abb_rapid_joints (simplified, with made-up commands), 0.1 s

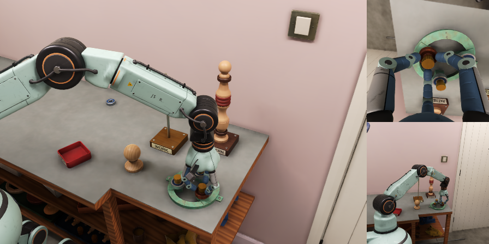R joints 62 52 63 11 60 -130, 281 -570 783, 0 -1 -100, 45 89 -1, 32, tips 0 -24 146, 21 12 146, -21 12 147. Torso joints 159. Base. Camera -357 -837 1496, 73 37 -57, 44 -90 -2
MoveAbsJ [61.5,51.6,63.4,11.1,59.9,-129.9], v10, fine, tool0;
g_MoveTo 32.3;
Set_thumb [0.0,-23.7,146.3];
Set_index [21.2,12.3,146.5];
Set_middle [-21.0,12.1,146.9];
Set_torso [158.8];
Set_base [0.0,0.0,0.0];

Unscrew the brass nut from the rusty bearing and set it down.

MoveAbsJ [61.5,51.8,63.2,11.0,60.0,-101.8], v10, fine, tool0;
Set_thumb [0.0,-23.9,146.3];
Set_index [20.3,12.1,146.4];
Set_middle [-20.6,12.3,146.0];
Set_base [-0.2,-0.1,0.0];
